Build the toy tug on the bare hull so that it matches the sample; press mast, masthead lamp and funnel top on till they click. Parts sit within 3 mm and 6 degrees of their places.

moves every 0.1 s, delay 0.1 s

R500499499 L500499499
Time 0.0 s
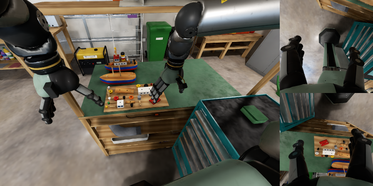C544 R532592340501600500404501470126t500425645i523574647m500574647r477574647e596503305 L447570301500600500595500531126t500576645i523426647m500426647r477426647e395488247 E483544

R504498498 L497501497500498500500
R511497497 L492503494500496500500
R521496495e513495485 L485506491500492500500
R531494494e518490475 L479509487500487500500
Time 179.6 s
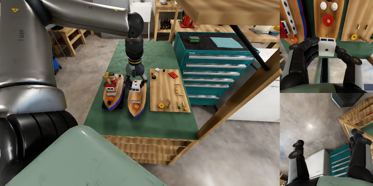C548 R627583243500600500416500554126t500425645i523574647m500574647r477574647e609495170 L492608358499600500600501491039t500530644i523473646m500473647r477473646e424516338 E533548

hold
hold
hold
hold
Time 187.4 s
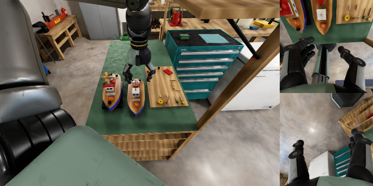C548 R627584242500600500416500554126t500425645i523574647m500574647r477574647e605495167 L497581343500600500600500491065t500542645i523460647m500459647r477460646e425499328 E533548

B462536447
B459540442
B456543438
B455544436
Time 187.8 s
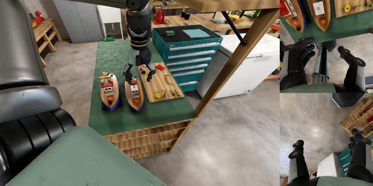C548 R627584243500600500416500554126t500425645i523574647m500574647r477574647e604495167 L497581343499600500600501491065t500542645i523460647m500459647r477460646e424499328 E533548

B452547432
B450550429
B450550429
B450550429
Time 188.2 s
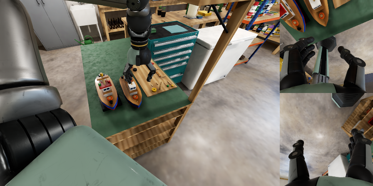C548 R627584243500600500416500554126t500425645i523574647m500574647r477574647e608495171 L497581343499600500600501491065t500542645i523460647m500459647r477460646e425499328 E533548

B449551427
B449551427
B449551427
B451548430
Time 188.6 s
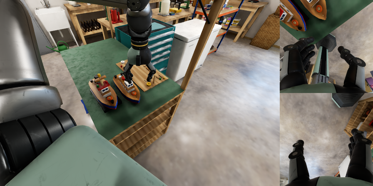C548 R627584243500600500416500554126t500425645i523574647m500574647r477574647e609495171 L497581343499600500600501491065t500542645i523460647m500459647r477460646e425499328 E533548

L499500500 B451548431
B453546433
B455544436
B457542440
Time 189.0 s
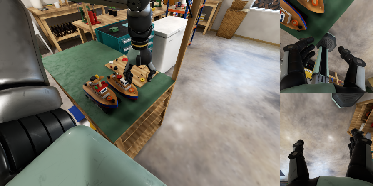C548 R627583243500600500416500554126t500425645i523574647m500574647r477574647e609495171 L498581343500600500600500491065t500542645i523460647m500459647r477460646e426499328 E533548

B461538445
B463535448
B466532453
B471528459
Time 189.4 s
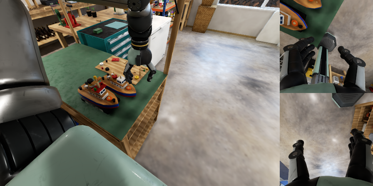C548 R627583243500600500416500554126t500425645i523574647m500574647r477574647e610495171 L498581343500600500600500491065t500542645i523460647m500459647r477460646e427499328 E533548

B474524464
B478520470
B483516476
B487512482
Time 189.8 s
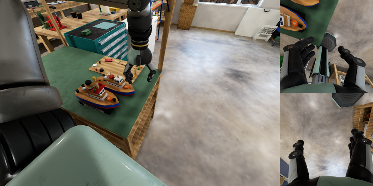C548 R627583243500600500416500554126t500425645i523574647m500574647r477574647e610495171 L498581343500600500600500491065t500542645i523460647m500459647r477460646e427499328 E533548

B492507489
hold
B498503498
B495508495
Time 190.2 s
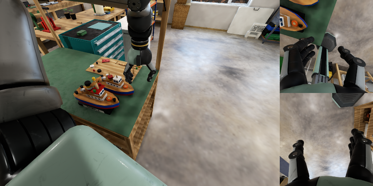C548 R627583243500600500416500554126t500425645i523574647m500574647r477574647e610495171 L498581343500600500600500491065t500542645i523460647m500459647r477460646e427499328 E533548

B492515490
B488521487
B484527483
B481532479
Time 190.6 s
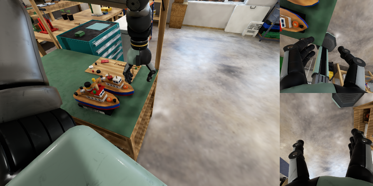C548 R626584243500600500416500554126t500425645i523574647m500574647r477574647e606495169 L497581343500600500600500491065t500542645i523460647m500459647r477460646e423499328 E533548

B479538475
B477543473
B475547470
B472552467
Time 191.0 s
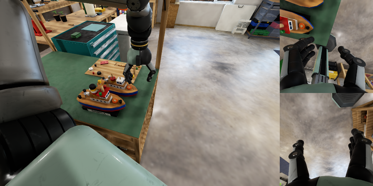C548 R627584243500600500416500554126t500425645i523574647m500574647r477574647e605495169 L497581343499600500600501491065t500542645i523460647m500459647r477460646e423499329 E533548

B470555465
B469557463
B468560462
B467562461
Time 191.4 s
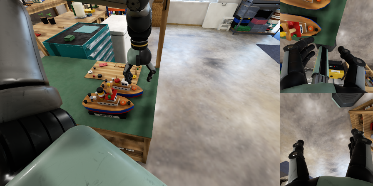C548 R627583243500600500416500554126t500425645i523574647m500574647r477574647e609495171 L497581343500600500600500491065t500542645i523460647m500459647r477460646e426499328 E533548

B466562460
B466562460
B467563460
B467562460
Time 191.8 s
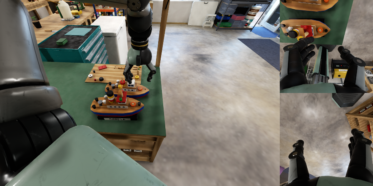C548 R627584243500600500416500554126t500425645i523574647m500574647r477574647e604495169 L497581343500600500600500491065t500542645i523460647m500459647r477460646e423499329 E533548

B468559462
B469557464
B471554465
B472551467
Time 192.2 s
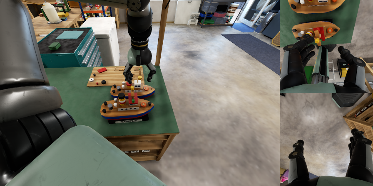C548 R627583243500600500416500554126t500425645i523574647m500574647r477574647e610495171 L498581343500600500600500491065t500542645i523460647m500459647r477460646e427499328 E533548

B474547470
B476543472
B480537476
B483532479
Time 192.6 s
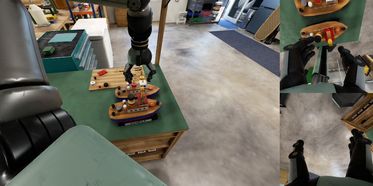C548 R627583243500600500416500554126t500425645i523574647m500574647r477574647e608495170 L498581343500600500600500491065t500542645i523460647m500459647r477460646e426499329 E533548

B486526483
B488520487
B492513491
B496507495
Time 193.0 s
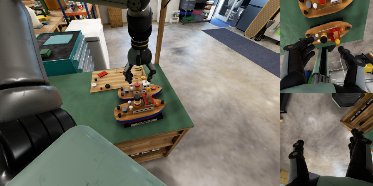C548 R627583243500600500416501554126t500425645i523574647m500574647r477574647e610495171 L498582343500600500600500491065t500542645i523460647m500459647r477460646e427499328 E533548

hold
hold
hold
hold
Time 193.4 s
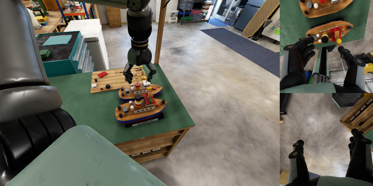C548 R627584243500600500416500554126t500425645i523574647m500574647r477574647e609495171 L498582343500600500600500491065t500542645i523460647m500459647r477460646e426499328 E533548

hold
hold
hold
hold
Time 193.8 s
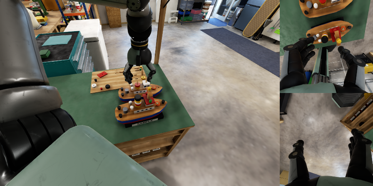C548 R627583243500600500416500554126t500425645i523574647m500574647r477574647e609495171 L497581343500600500600500491065t500542645i523460647m500459647r477460646e426499328 E533548

hold
B500508501
B500521503
B500531504
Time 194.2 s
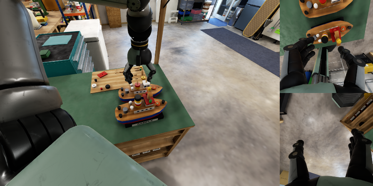C548 R627584243500600500416500554126t500425645i523574647m500574647r477574647e608495171 L497581343499600500600501491065t500542645i523460647m500459647r477460646e425499328 E533548

B500530503
B500519502
hold
hold
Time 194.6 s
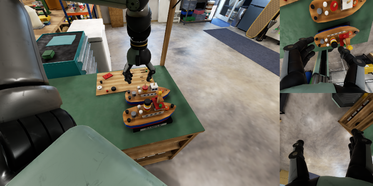C549 R628582242501600499416502554126t500425645i523574647m500574647r477574647e613495168 L498582342501600499600499491065t500542645i523460647m500459647r477460646e429499326 E533548

hold
hold
hold
hold
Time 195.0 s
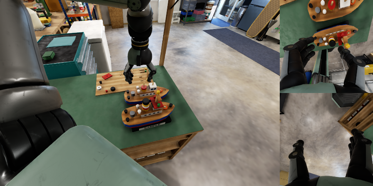C548 R626584243500600500416500554126t500425645i523574647m500574647r477574647e607495172 L497581343499600500600501491065t500542645i523460647m500459647r477460646e424499329 E533548

hold
hold
hold
hold
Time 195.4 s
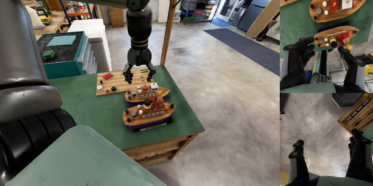C548 R627583243500600500416501554126t500425645i523574647m500574647r477574647e610495170 L498582343500600500600500491065t500542645i523460647m500459647r477460646e426499327 E533548

R499497499 L499500499
R498493500e500494502 Le501497503
R498488500e501488502 Le501494505
R499485499e501485502 Le502491506
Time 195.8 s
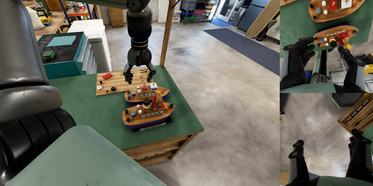C548 R627583243500600500416500554126t500425645i523574647m500574647r477574647e609494171 L497583343500600500600500491065t500542645i523460647m500459647r477460646e426499329 E533548

R499484499e501484502 Le502491506
R499484499e501483502 Le502491506
R499485499e501484502 Le502491506
R499488499e501488502 Le502493504
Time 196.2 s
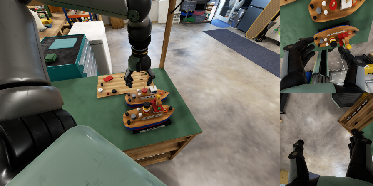C548 R627583243500600500416500554126t500425645i523574647m500574647r477574647e609495171 L497589343500600500600500491065t500542645i523460647m500459647r477460646e426502330 E533548

R499492499e501492502
L499499499
hold
hold
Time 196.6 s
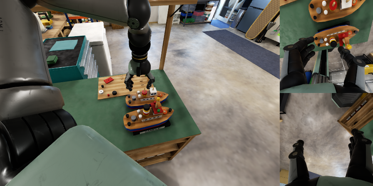C548 R627584243500600500416500554126t500425645i523574647m500574647r477574647e609495170 L497593343500600500600500491065t500542645i523460647m500459647r477460646e427504332 E533548

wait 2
Lt500501500i500498500m500499500r500498500
Lt500507502i500490501m500493501r500490501
Lt500517503i500464498m500482502r500464498
Lt500525502i500454493m500473501r500454493
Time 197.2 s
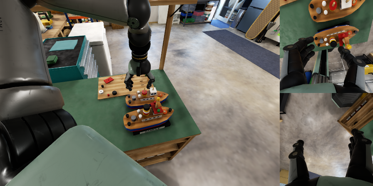C548 R627584243500600500416500554126t500425645i523574647m500574647r477574647e609495170 L497593343500600500600500491073t500546646i523454647m500456648r477453647e427504331 E533548

Lt500527499i500453483m500474499r500453483
Li500476488r500476488
Lt500512497i500487491m500493498r500487491
Lt500505498i500491493m500498499r500491493
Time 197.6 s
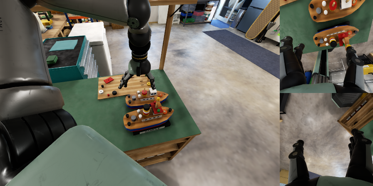C548 R627584243500600500416500554126t500425645i523574647m500574647r477574647e609495170 L497593343500600500600500491126t500571647i523406636m500428648r477406636e427504331 E533548

Lt500502499
L498502500t500498500m500502500
L497510501500499500500t500494500m500506500r500499499
L495519504500496500500t500491500m500509500
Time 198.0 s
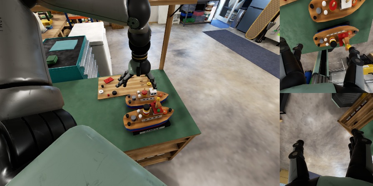C548 R627584243500600500416500554126t500425645i523574647m500574647r477574647e609495171 L497593343500600500600500491126t500575645i523397629m500427647r477397629e426504332 E533548

L490527511499490500500t500490499m500510499
L485530518499486499500t500491499m500510499
L481528521499484499500t500492499m500510499
L480522521499483500500t500493500m500510500
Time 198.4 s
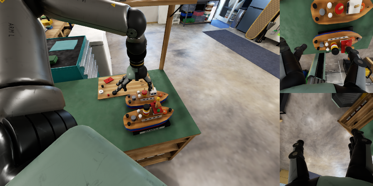C548 R627584243500600500416500554126t500425645i523574647m500574647r477574647e609495171 L493604348500600499600500504107t500564645i523397629m500439647r477397629e424511335 E533548

L480518521499482500500t500494500m500511500
L481517521499482499500t500493500m500511501e490512501
L482515521499482499500t500492499m500512500e491512501
L481513521499482500500t500492500m500505500e489519503
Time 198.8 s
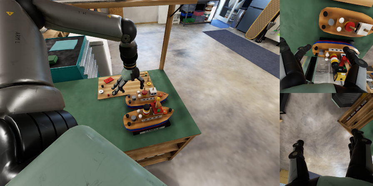C548 R627584242500600500416500554126t500425645i523574647m500574647r477574647e609495170 L485614357501600496595500530087t500557645i523397629m500452646r477397629e419518337 E533548

L481513521499483500500t500492500m500505500e488520503
L481512521499483499500t500491500
L481511521500482499500t500498500m500501500
L481511521500482499500t500498500i500501501m500509499r500502501
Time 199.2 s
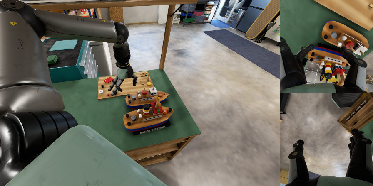C548 R627583242500600500416500554126t500425645i523574647m500574647r477574647e609495170 L477619367503600494584500555072t500548645i523397629m500459647r477397629e414525337 E533548

L482510521499483499500t500501500i500501500m500501500r500500499
L482510520499483499500t500497500r500499499e493516501
L482510521500483499500t500496500i500499499
L481510521500482499500t500495500
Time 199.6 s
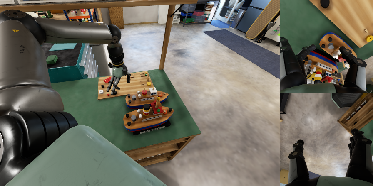C548 R627583242500600500416500554126t500425645i523574647m500574647r477574647e609495170 L469624376506600494566500575067t500547645i523400632m500462647r477398629e410531337 E533548

R499499499 L481509521500482499500t500498500i500497497m500504500r500501501
L481508520500483499500t500498500i500497497m500499500
L482508520500483498500i500497497e497512501
L482509520500482498500i500497498e499512502
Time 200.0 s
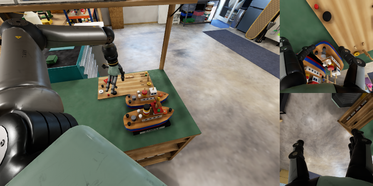C548 R627583243500600500416500554126t500425645i523574647m500574647r477574647e609495170 L461629386509599495543500590063t500543645i523401632m500462647r477397629e408535337 E533548

L481509520500482499500t500499500e500510502
L481508521500483499500i500497497e503507503
L482508520500483498500
L483508521501482498500i500499499
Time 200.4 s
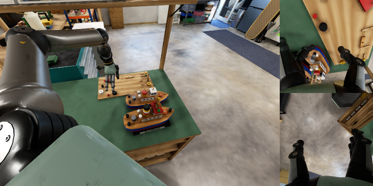C548 R627583243500600500416500554126t500425645i523574647m500574647r477574647e609495170 L453634395512599497517501598065t500542645i523398630m500460647r477398629e407540337 E533548

L482508520501482499500e503510503
L482508520501483499500e505510504
L482509520501483498500e506508504
L482508521501483498500e508508505
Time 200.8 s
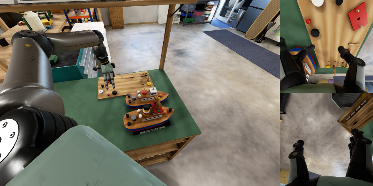C548 R627583243500600500416500554126t500425645i523574647m500574647r477574647e609495170 L445637405515599501490500600065t500542645i523397629m500460647r477398629e408544338 E533548

L481508520500482499500
L482509520501482499500
L483510519501483499500
L482510520501483499500
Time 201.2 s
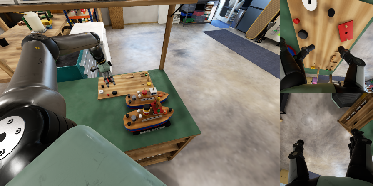C548 R627583243500600500416500554126t500425645i523574647m500574647r477574647e609495170 L437642415516599506464500593065t500542645i523397629m500460647r477398629e412547341 E533548

L482510520502483499500
L484511519502483499500
L486512515501485499500
L489511511501489499500
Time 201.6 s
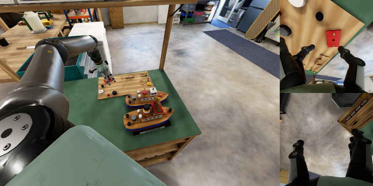C548 R627583242500600500416500554126t500425645i523574647m500574647r477574647e609495170 L429647424516598511441500581065t500542645i523397629m500460647r477398629e418553344 E533548

L493509507501494499500
L497506502501497500500
hold
L500499499
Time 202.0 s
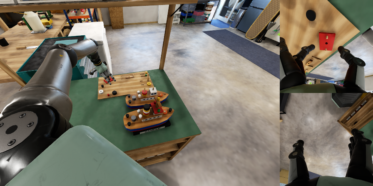C548 R627583242500600500416500554126t500425645i523574647m500574647r477574647e609495170 L426652428515598514432500573065t500542645i523397629m500460647r477398629e422557345 E533548

hold
L500499498
L500500498
L500503498
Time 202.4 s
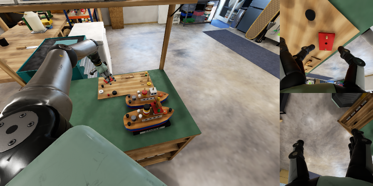C548 R627583242500600500416500554126t500425645i523574647m500574647r477574647e609495170 L426652428515598514432500573065t500542645i523397629m500460647r477398629e422558345 E533548

L500506497
L500509496
L500511497
L500511498
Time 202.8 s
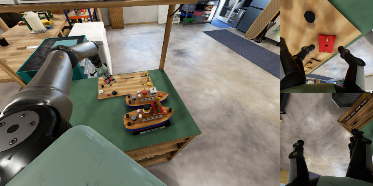C548 R627583242500600500416500554126t500425645i523574647m500574647r477574647e609495170 L426655427515598514432500573065t500542645i523397629m500460647r477398629e422559345 E533548

L500509498
L500505498
L500503498
hold
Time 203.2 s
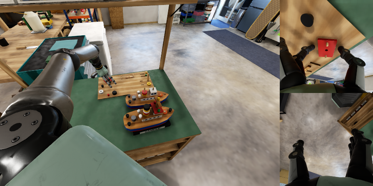C548 R627583242500600500416500554126t500425645i523574647m500574647r477574647e609495170 L426659427515598514432500573064t500542645i523397629m500460646r477398629e423562345 E533548

L500502499
L500502499
Lt500499500
hold
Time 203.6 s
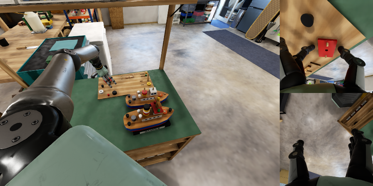C548 R627583243500600500416500554126t500425645i523574647m500574647r477574647e609495171 L426659428515598514432500573064t500542645i523397629m500460646r477398629e424562346 E533548

hold
Lt500498500m500502501
Lt500495500m500505501
hold
Lt500495500m500505500
Lt500495500m500505500
Lt500495500
Lt500495500m500505500
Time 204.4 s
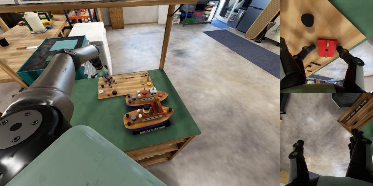C548 R627583243500600500416500554126t500425645i523574647m500574647r477574647e609495171 L426659428515598514432500573058t500538645i523397629m500462646r477398629e424562346 E533548

Lt500495500
Lt500495500
Lt500495500m500505500
Lt500494499
Lm500505500
Lm500505500
Lt500495500
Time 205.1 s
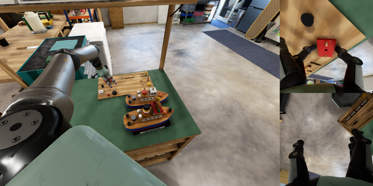C548 R627583243500600500416500554126t500425645i523574647m500574647r477574647e609495171 L426659428515598514432500573050t500532645i523397629m500465646r477398629e424562346 E533548

hold
Lt500496500m500505500
Lt500495500m500501500
Lt500499500m500502500
Lt500487496i500503503m500522495r500503503
Lt500476491i500506505m500539486r500506505
Lt500469487i500506505m500546480r500506505
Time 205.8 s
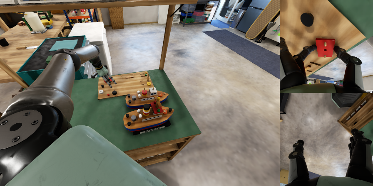C548 R627583243500600500416500554126t500425645i523574647m500574647r477574647e609495171 L426659428515598514432500573045t500529645i523398629m500467646r477398630e424562346 E533548

Lt500474490i500506505m500538485r500506505
Lt500481494i500506505m500528490r500506505
Lt500480493i500507505m500529489r500507505
Li500505503m500530488r500505504
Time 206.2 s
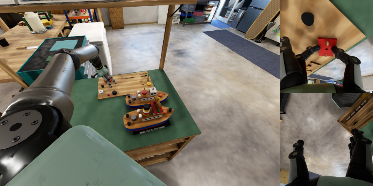C548 R627583243500600500416500554126t500425645i523574647m500574647r477574647e609495171 L426658428515598515432500573030t500523643i523406636m500476644r477406636e424562346 E533548

L500503497t500479492m500531487
L502496496499499500500t500478491i500504502m500532486r500502501
L508488493499497500500t500477491i500506504m500533486r500501500
L520480487500494500500t500479492i500507504m500531487r500501501
